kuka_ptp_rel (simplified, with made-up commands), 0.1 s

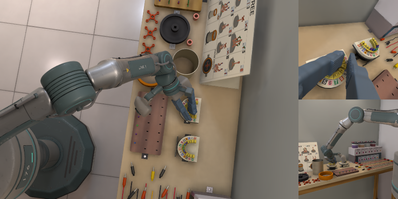R joints -36 75 67 -69 58 -54, 706 256 73, 55 -58 -61, -67 -74 10, 11. Torso joints 380. Base. Camera 559 135 1301, 0 13 -99, 99 13 1

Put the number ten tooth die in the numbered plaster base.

PTP_REL {A1 0.00, A2 0.14, A3 -0.03, A4 -0.06, A5 -0.04, A6 0.12}
GRIP(9.3)
